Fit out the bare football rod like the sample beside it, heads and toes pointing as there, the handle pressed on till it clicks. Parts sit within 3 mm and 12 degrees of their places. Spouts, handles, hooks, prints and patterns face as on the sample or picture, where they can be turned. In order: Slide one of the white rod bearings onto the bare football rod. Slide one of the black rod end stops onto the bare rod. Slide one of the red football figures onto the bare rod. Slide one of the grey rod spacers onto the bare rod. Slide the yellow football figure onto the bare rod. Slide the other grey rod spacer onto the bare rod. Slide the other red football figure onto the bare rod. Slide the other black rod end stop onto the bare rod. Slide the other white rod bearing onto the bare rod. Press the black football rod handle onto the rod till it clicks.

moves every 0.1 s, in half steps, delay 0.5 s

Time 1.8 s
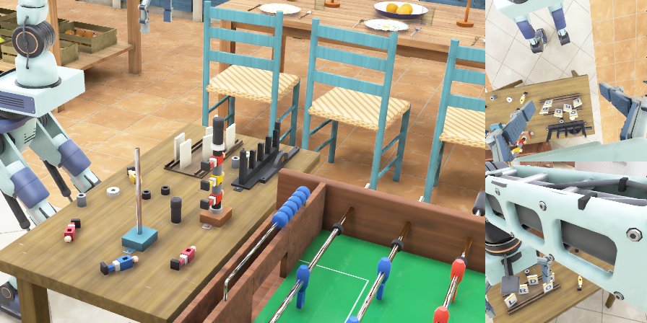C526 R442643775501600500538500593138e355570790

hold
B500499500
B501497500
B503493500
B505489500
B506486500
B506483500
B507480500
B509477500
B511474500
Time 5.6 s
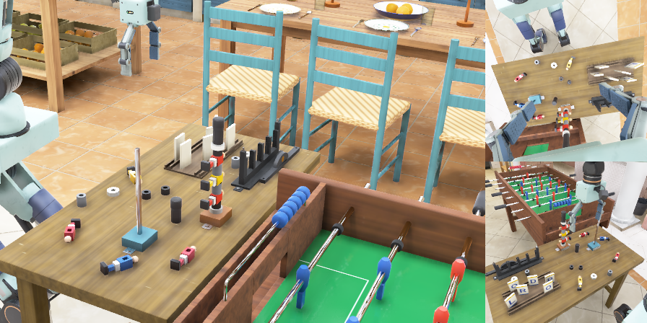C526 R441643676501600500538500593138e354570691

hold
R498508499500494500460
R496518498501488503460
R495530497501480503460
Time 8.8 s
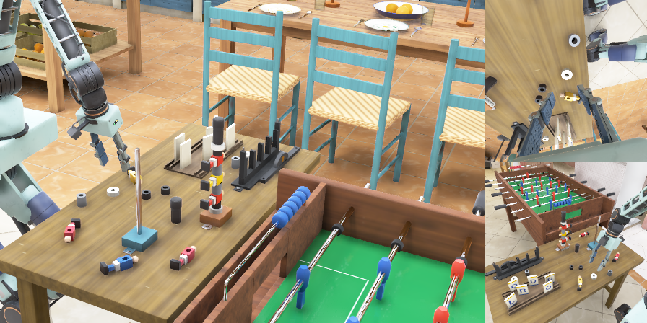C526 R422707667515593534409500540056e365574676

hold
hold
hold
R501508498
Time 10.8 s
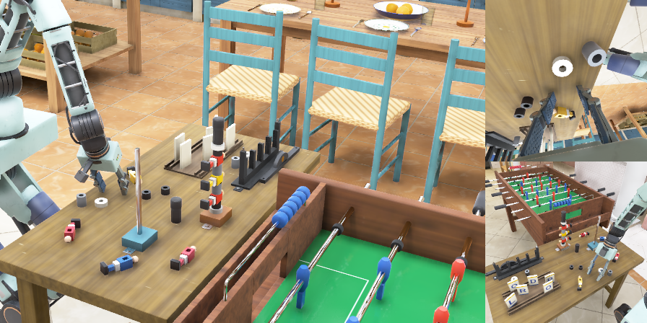C526 R420726668510586549402500521047e381587657

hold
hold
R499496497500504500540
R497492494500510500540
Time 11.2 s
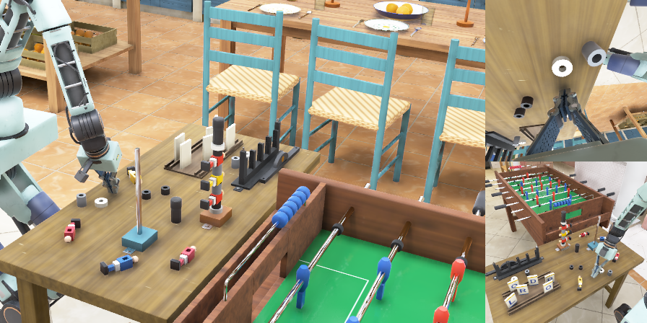C526 R420726668511586549402500521000e381587657

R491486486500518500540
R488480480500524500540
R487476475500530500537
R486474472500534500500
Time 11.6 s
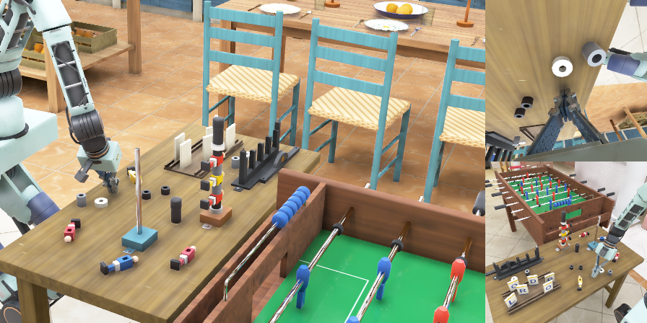C526 R420726668511586549402500522000e381587657

R484476471500536500500
R483476468500536500500
R483478468500534500500
R483482468499534502500
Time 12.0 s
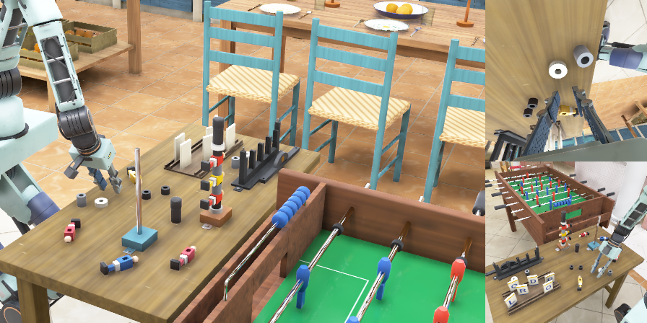C526 R418722664520586546408500539048e374583658

R485492469501532503500
R487500473500528500500
R492508485500520500500
R498508495500512500500
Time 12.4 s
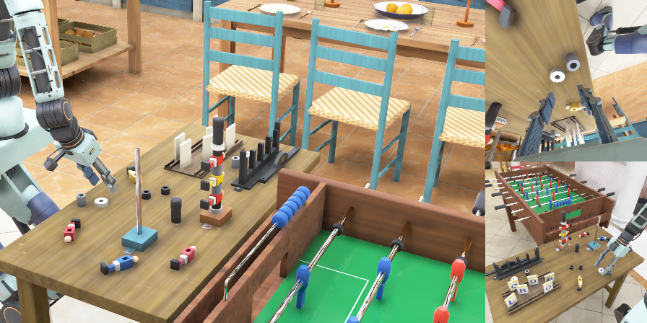C526 R414717658530586540419501559056e368579661

R502508501
R500504500
R500500500500500500500
hold
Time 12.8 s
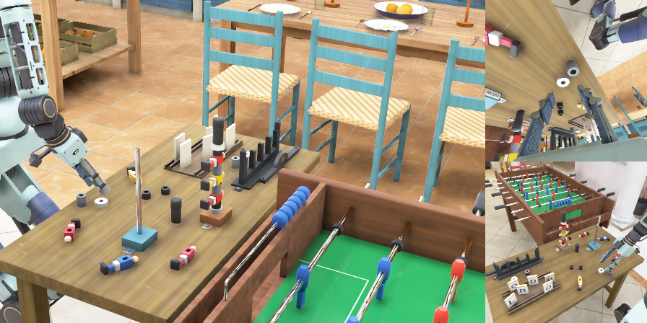C526 R411716652539586532436500577056e362577663

hold
R502508501
R505518503
R509532505
R511540506e530522471
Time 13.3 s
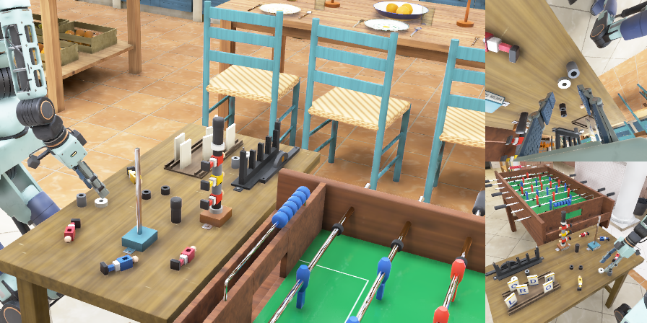C526 R411717652539586531438500578056e362577662

R509534505e527520476
R505522503
hold
R500502500
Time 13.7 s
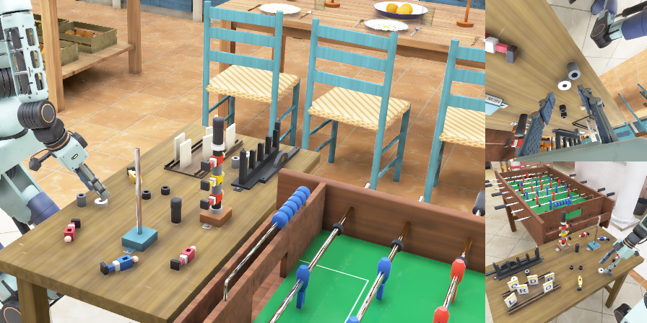C526 R412721652539586531438500578056e365579659

hold
R500500500500500500460
R500500500500500500460
R500500500500500500460
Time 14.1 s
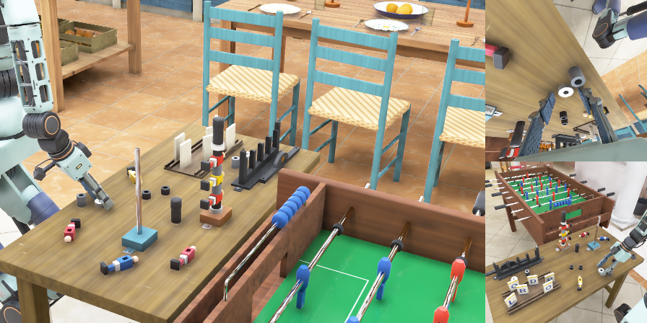C526 R413726653539587531438500578056e369583655

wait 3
R500500500500500500460
R500500500500500500461
hold
hold
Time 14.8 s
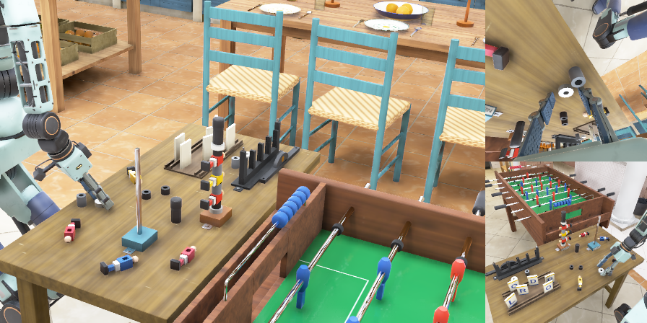C526 R413726653539587531438500578051e369583655

hold
hold
R503488499
R504470497
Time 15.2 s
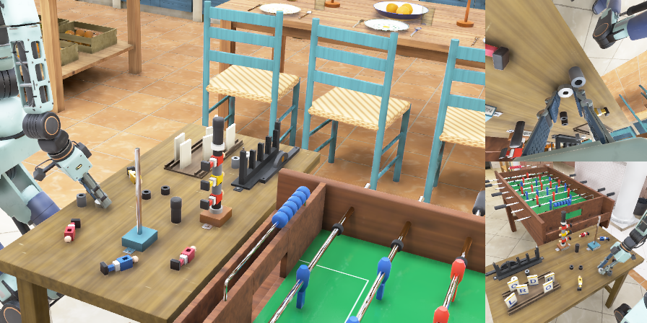C526 R413726653539587531438500578032e369583655

R510446490
R519428481
R527416471
R532410465
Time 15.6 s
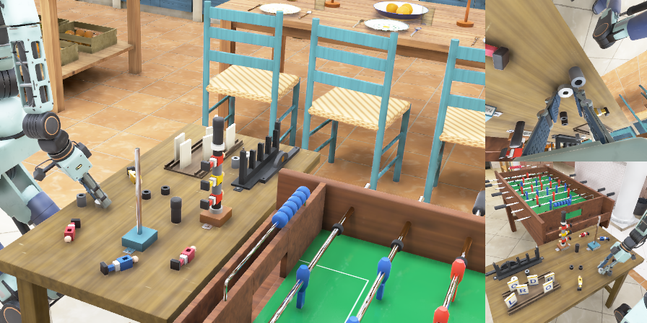C526 R414725653539586531438500578032e368582656

R537410461
R538412459
R539414457
R539414453
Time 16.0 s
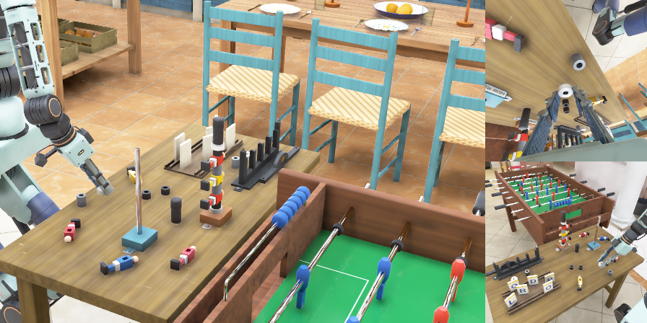C526 R418710649540587531438501578032e362576666

R540416451
R541414449
R539416448
R537420445
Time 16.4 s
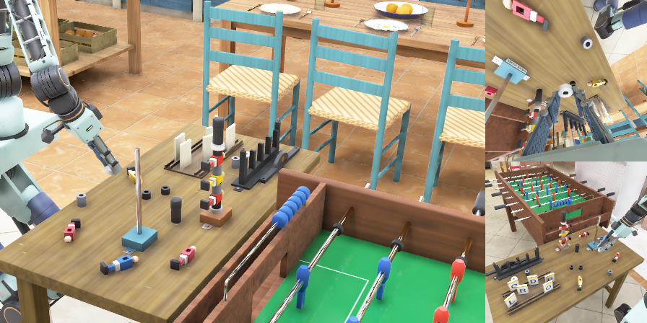C526 R426691640539587531438500578032e358573673

R537424440
R536430433
R531454430
R527482433
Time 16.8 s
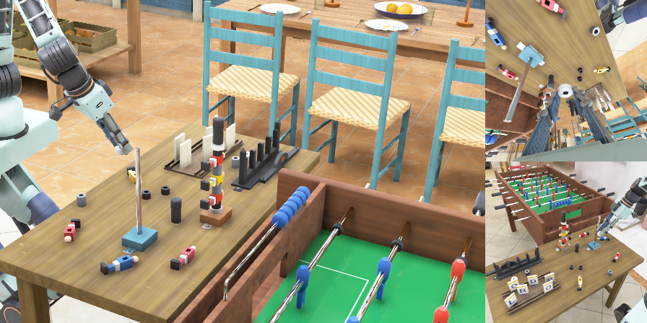C526 R433674631539587531438500578032e358574672

R522504451501500498500
R514512469
R507510488
hold
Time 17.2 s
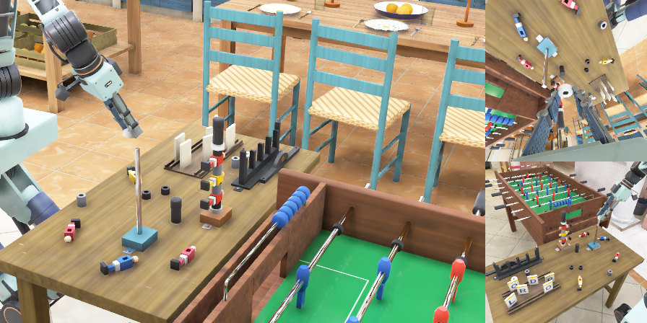C526 R441657615539587531438500578032e365578664

hold
hold
R500506500
R501512503
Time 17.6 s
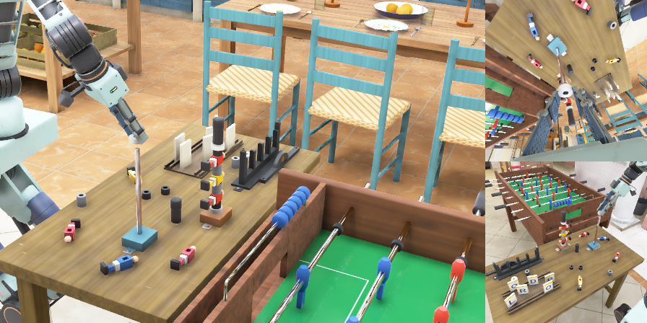C526 R444658608540586532438500578032e369581658

R501518503
R500520500
R500520500
R500520500
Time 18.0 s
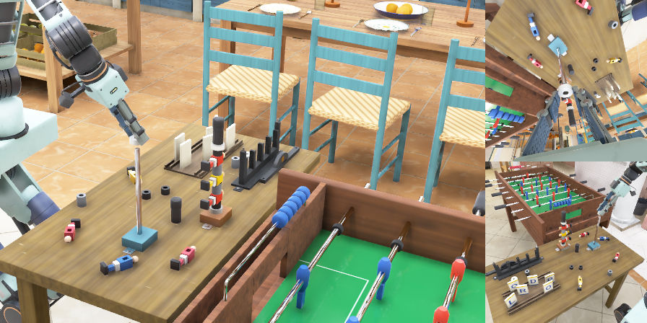C526 R445658608540586531438500578032e369581658

R500528500
R500538500
R500558500
R500576500
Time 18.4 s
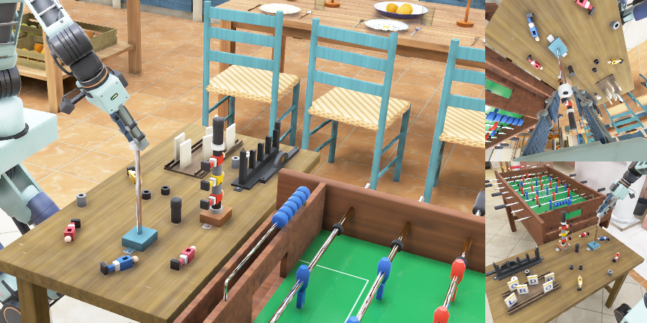C526 R445662608540586531438500578032e369582658

R500592500
R500596500
R500600500e528528474
R500602500
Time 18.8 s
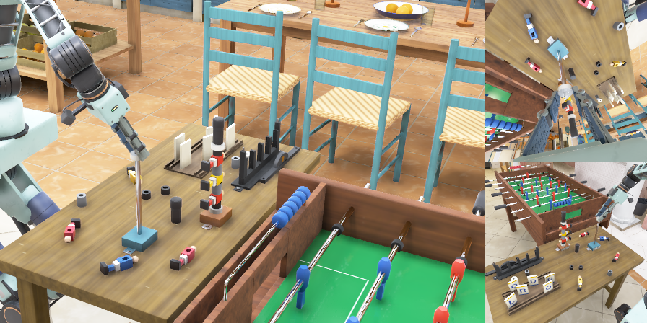C526 R445672608540586531438500578032e371583656

R500602500
R500594500
R500582500
R500562500
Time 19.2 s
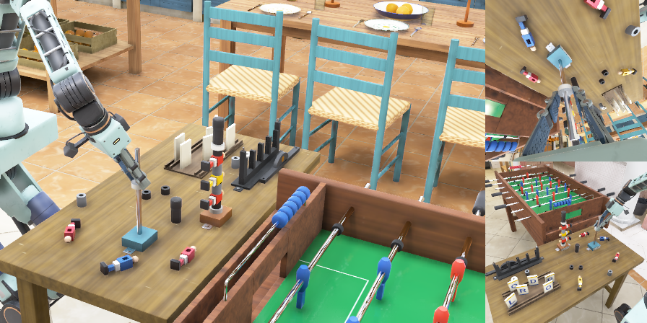C526 R445693608540586532438500578031e375588650

R500542500
R500524500
R500510500
hold
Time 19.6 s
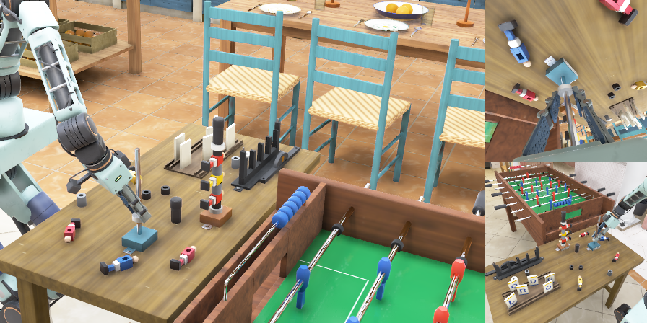C526 R445713608539586532438500578031e380596642

hold
R498502499502500501517
hold
R500500500500500500500
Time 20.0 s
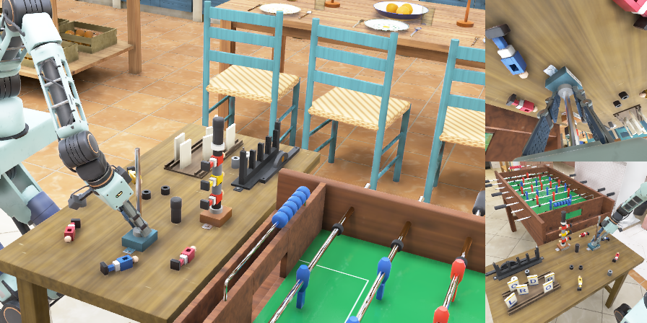C526 R445720608540586531438500578031e382599640

hold
hold
R500500500
hold
hold
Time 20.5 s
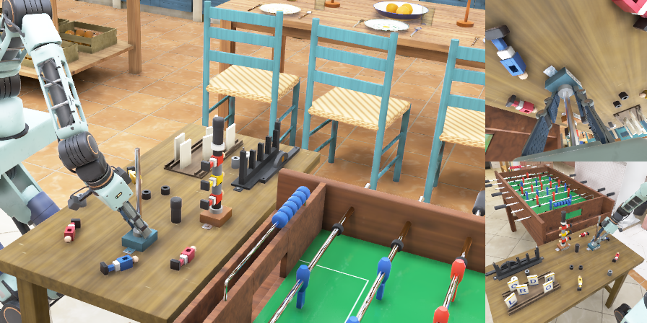C526 R444720608539586532438499578040e382599639

R490492493
R479484484
R465470472
R453460470
R447458496500498500500
R449462531500496500500
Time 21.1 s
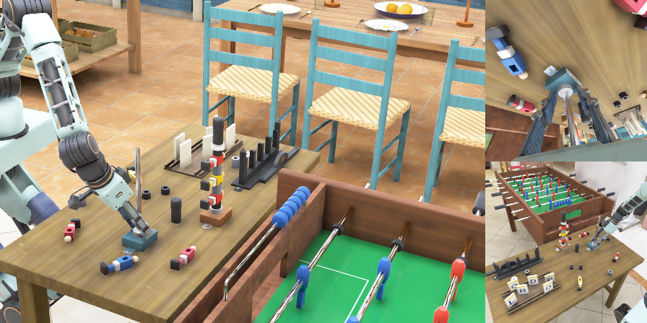C526 R444719608539586532438500578048e381599639

R463468569500494500500
R475476593500492500500e482452558
R490484606502492501500e487458561
R504490609501492503500
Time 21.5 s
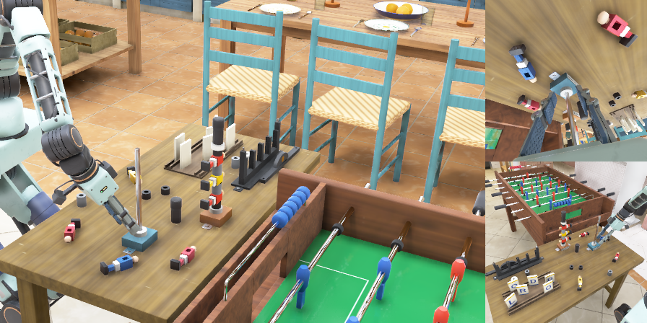C526 R434712604539586531438500578048e375594641

R518498605501492503500
R530500605502494501500
R539506601502494501500
R545510597500492500500
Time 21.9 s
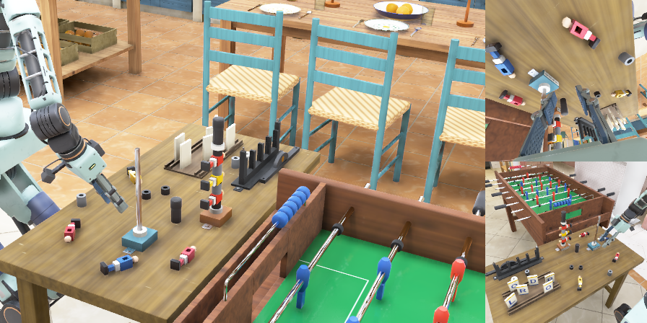C526 R429706622539586533434501575048e370584653

R555516591500492500500
R562520583500494500500
R561530572500494500500
R555536557501494498500
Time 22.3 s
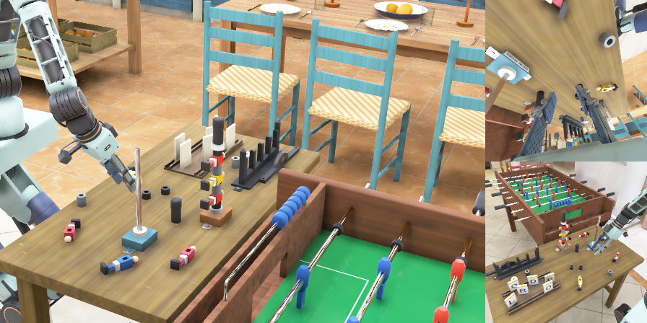C526 R434706645536587535430500572048e369579663

R539534537
R522528519
R508514507
R502504501500500500500
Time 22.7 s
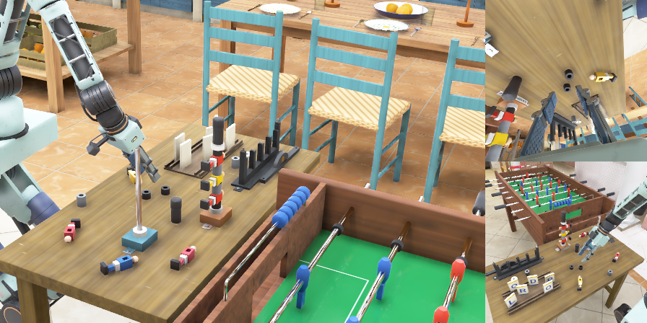C526 R447711664534587536427500568048e376581665

hold
hold
R502508501
R505518503
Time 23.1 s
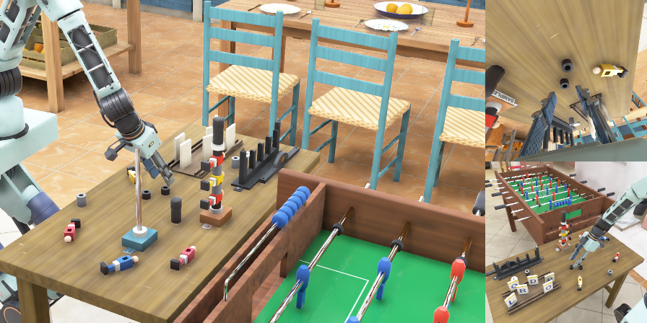C526 R453717669533587537426500567048e382585664

R508530507
R509538509
R507534508
R504524505
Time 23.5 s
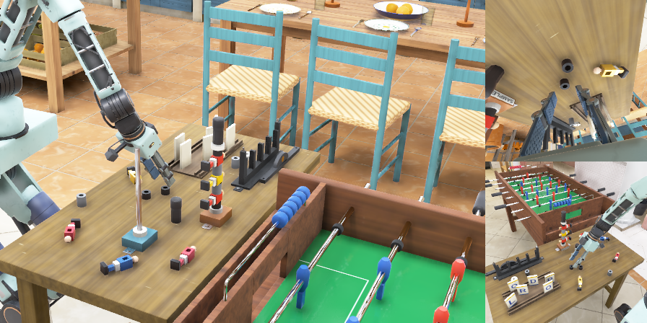C526 R453717669533587537426500567048e382585664

R502512501
hold
hold
R499500502500500500460
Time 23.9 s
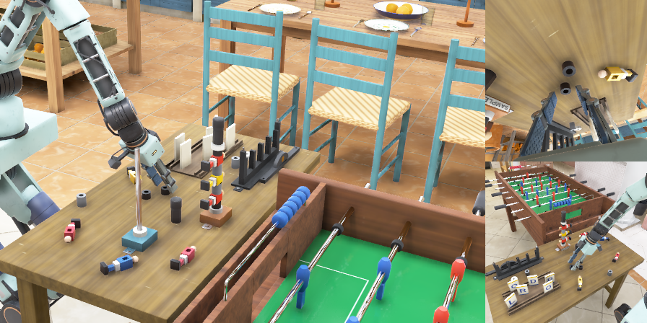C526 R455724671533587537426500567048e386588661

R499500502500500500460
R500500500500500500460
R500498500500500500462
hold
R500500500
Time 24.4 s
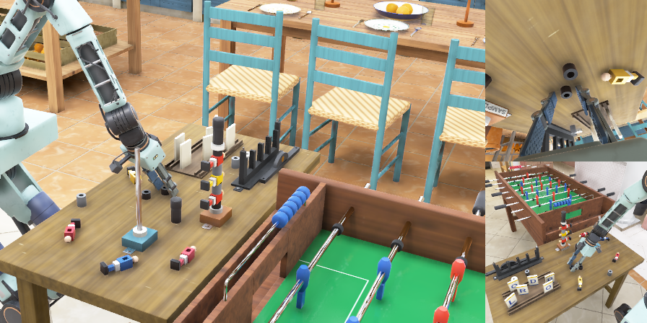C526 R455726671533587537426500567048e388591659

hold
hold
hold
R500486500e497492514
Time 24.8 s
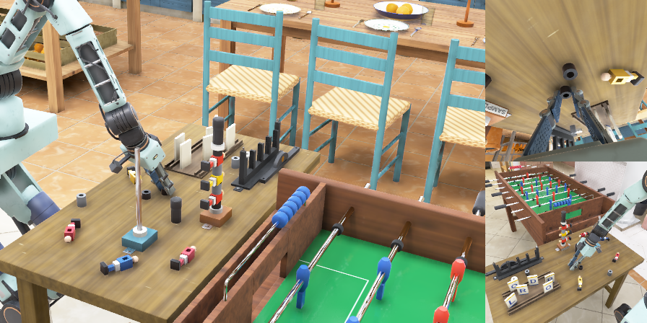C526 R455726671533587537426500567024e388590659

R500468496
R498444487
R494422477
R493408462
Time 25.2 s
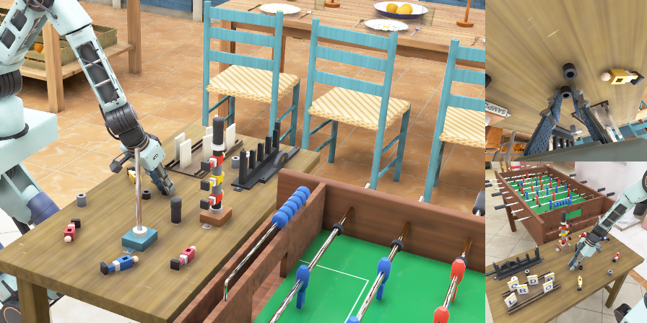C526 R455726671533587537426500567024e388590659

R493406453
R492408443
R489410440
R490412435
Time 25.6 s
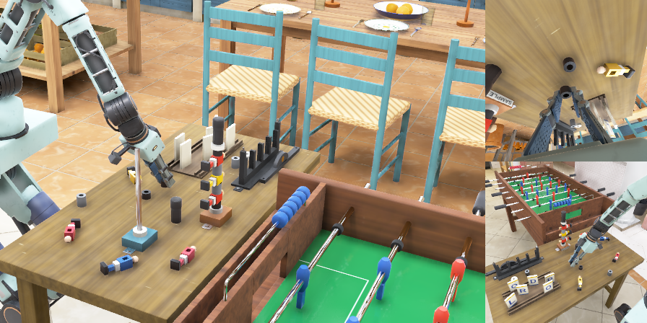C526 R455714669534587537426500567024e382584665

R490416431
R490420426
R488422425
R487426423
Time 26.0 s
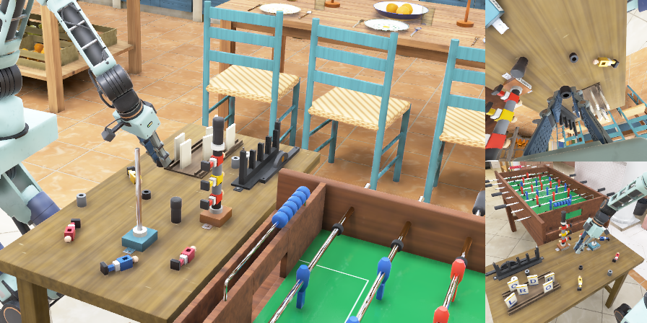C526 R453694657534587537426500567024e372578669

R488430421
R489436412
R487446411
R486458408
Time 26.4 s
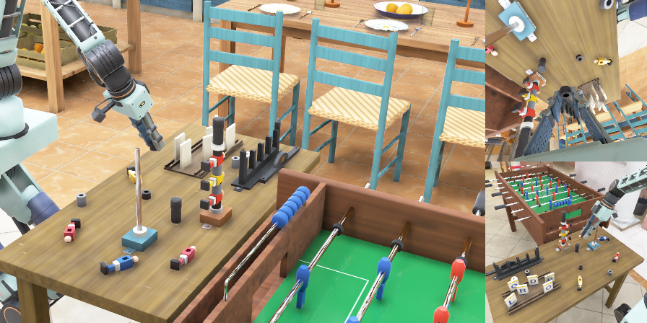C526 R450676641534587537426500567024e368577669

R487476415
R491496436
R496508461
R498508483500500500500
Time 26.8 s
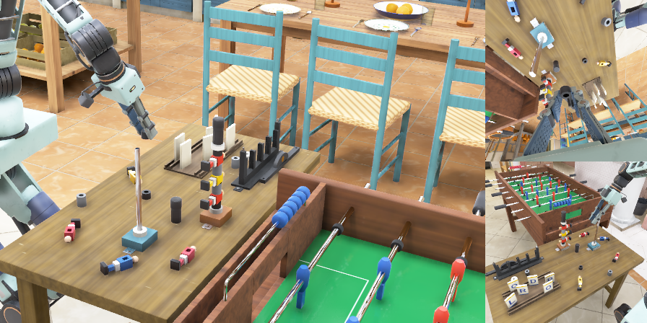C526 R447663625533587537426500567024e368578664

hold
hold
R502500501
hold
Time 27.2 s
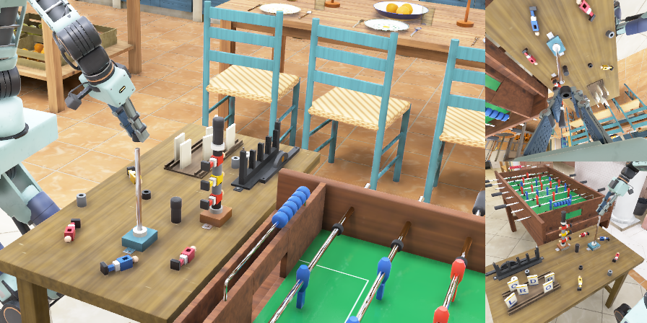C526 R445659609533587537426500567024e372584654

hold
R500508500
R502514501
R502518501
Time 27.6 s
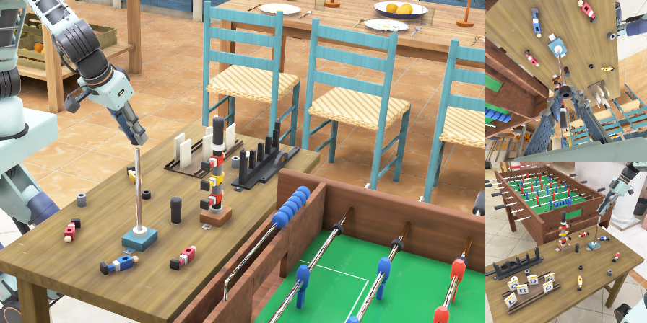C526 R445659608533587537426500567024e372585653

R499520502e508502502
R499522502
R500526500
R500540500
R500558500
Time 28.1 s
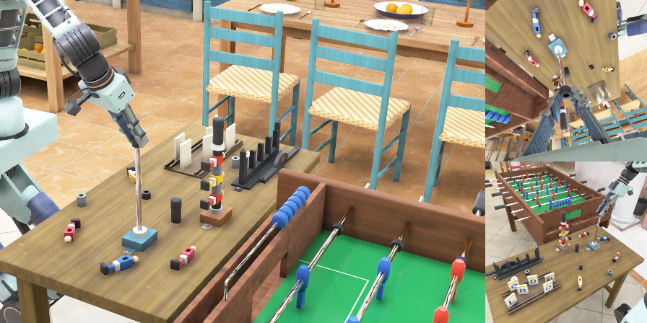C526 R445662608533587538426500567024e372585653

R500578500
R500596500
R500604500
R500606500
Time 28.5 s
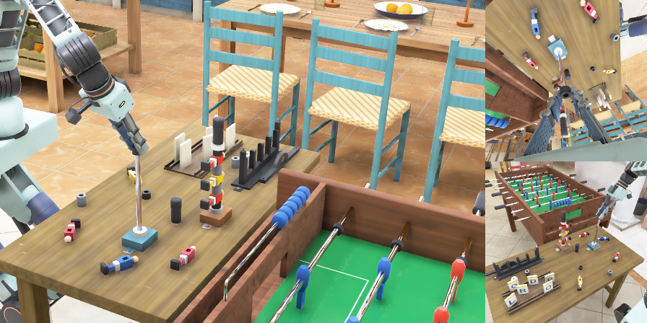C526 R445668608533587538425500567024e374586652

R500606500
R500604500
R500590500e523534474
R500570500e520530479
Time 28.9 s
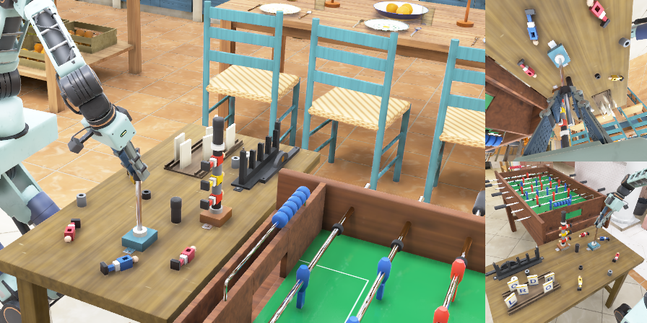C526 R445688608533586538425499567024e377590648

R500546500e512520486
R500526500e507512492
R500510500e504504497
hold
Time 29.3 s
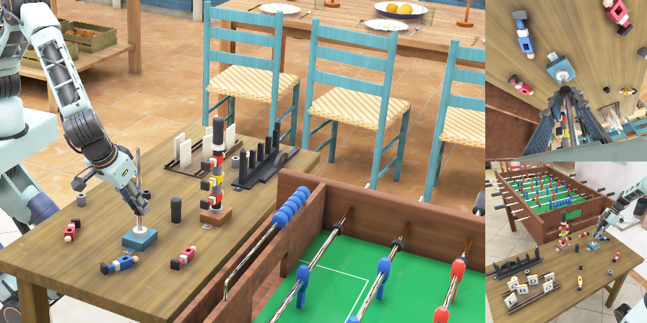C526 R445710608533586538425499567024e382598641

hold
hold
R500502500500500500515
hold
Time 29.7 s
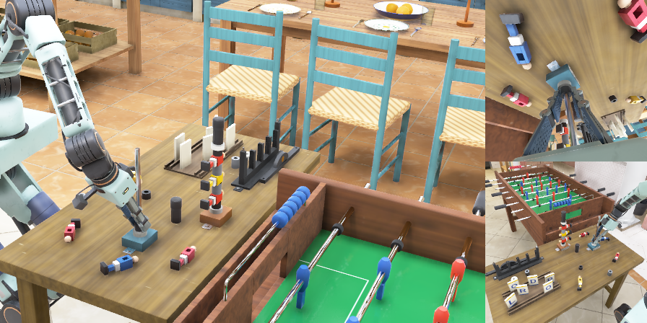C526 R445717608533587538425500567024e383601639

hold
R500500500
hold
hold
hold
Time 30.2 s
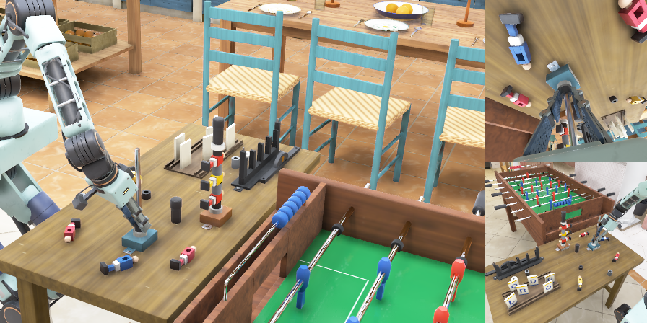C526 R445717608533587537426500567032e384601638

hold
R493492492
R483482482
R471470466
R467460455501500498504
R494458449500498500500
R528462449500496500500
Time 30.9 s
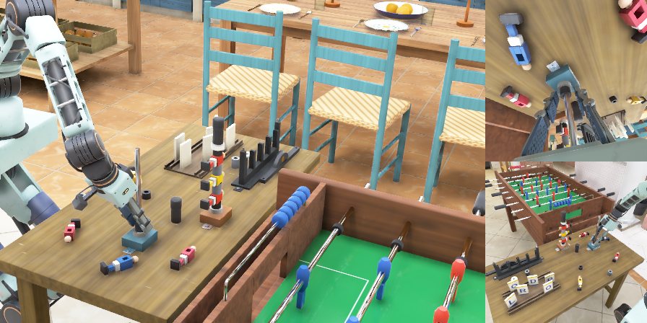C526 R445717608533587537425500567039e384601638

R566476454500496500500
R590488460500496500500
R603504469500496500500
R603518478500496500500
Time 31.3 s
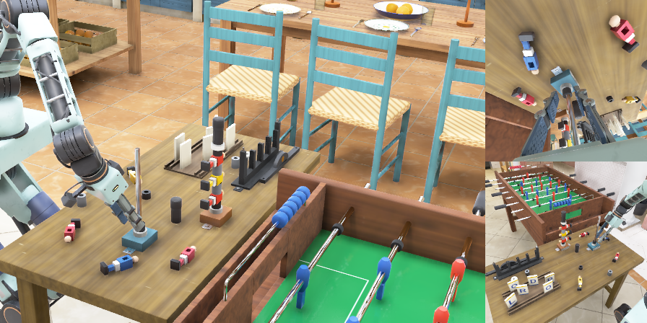C526 R439710600534586537426500567041e380600636

R588540489498496499500
R572554498499496497500
R545548501
R522536505499500497500
